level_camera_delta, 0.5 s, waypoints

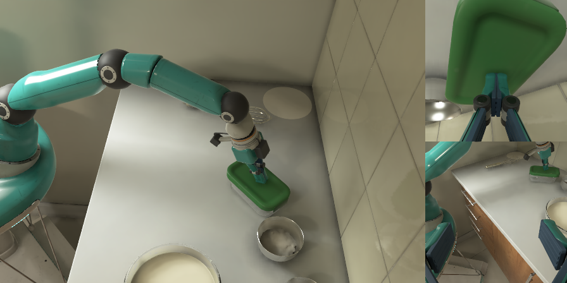R -401 647 404, 54 31 78, 82 0 -57, 96. L 179 875 725, 39 91 -9, 51 -13 85, 0. Camera 956, 5 72 69, 100 -6 0

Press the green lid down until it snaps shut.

R502500500500500500500 L458418510500501502543
